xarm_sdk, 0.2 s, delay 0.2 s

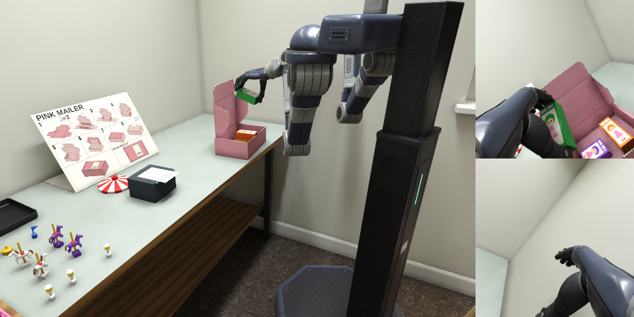R 519 -383 1153, 64 0 -77, 77 0 64, 96, tips 15 -12 123, 22 106 124, 4 106 125, -12 106 122, -28 104 102. L 502 13 1052, 40 4 -92, -88 -26 -39, 87, tips 15 6 124, 21 -97 126, 4 -97 126, -13 -97 122, -27 -94 107. Base. Camera -405 901 1324, 68 -61 -41, -67 -74 -2
right.set_servo_cartesian([519.0, -382.7, 1152.7, 139.9, -0.2, 89.8])
right.set_gripper_position(850)
right.move_thumb(15.0, -12.5, 122.6)
right.move_index(21.5, 106.0, 123.8)
right.move_middle(3.9, 105.8, 125.2)
right.move_ring(-12.5, 106.4, 121.7)
right.move_little(-28.1, 104.3, 102.2)
left.set_servo_cartesian([502.1, 13.1, 1052.4, -156.7, -3.8, -75.2])
left.set_gripper_position(773)
left.move_thumb(14.5, 5.5, 124.2)
left.move_index(20.7, -96.8, 125.6)
left.move_middle(3.7, -96.8, 125.6)
left.move_ring(-12.8, -97.3, 121.8)
left.move_little(-27.3, -94.0, 107.4)
base.move(0.0, 0.0, 0.0)

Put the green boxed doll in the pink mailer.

right.set_servo_cartesian([520.1, -381.4, 1152.6, 140.0, -0.1, 89.9])
right.move_thumb(15.0, -12.3, 122.6)
right.move_ring(-12.4, 106.0, 121.7)
right.move_little(-27.6, 104.0, 102.1)
left.set_servo_cartesian([552.8, 16.1, 969.9, -165.6, -2.3, -69.1])
left.set_gripper_position(643)
left.move_thumb(14.2, -11.6, 126.2)
left.move_index(20.2, -87.6, 127.6)
left.move_middle(3.9, -91.0, 125.9)
left.move_ring(-12.7, -93.6, 122.5)
left.move_little(-27.4, -94.0, 107.5)
base.move(0.0, 0.2, 0.0)
